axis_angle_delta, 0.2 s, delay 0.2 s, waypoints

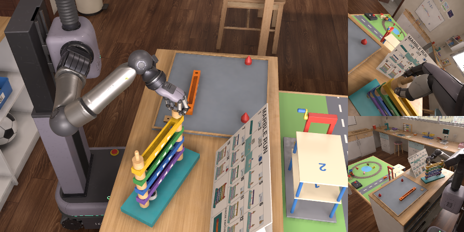R 430 -380 1083, 2 2 -100, 93 -36 1, 24, tips 14 21 105, 19 59 107, 4 56 105, -9 34 56. Base. Camera 447 -1278 1961, -2 70 -71, 100 -1 -3

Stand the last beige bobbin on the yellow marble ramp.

position: 0.0 -0.1 -0.7; gripper: 1.0; thumb: 0.1 1.8 -0.5; index: -0.1 -0.9 -0.2; middle: 0.0 -0.7 -0.3; ring: 0.0 0.0 0.0
base: 0.0 0.1 0.0
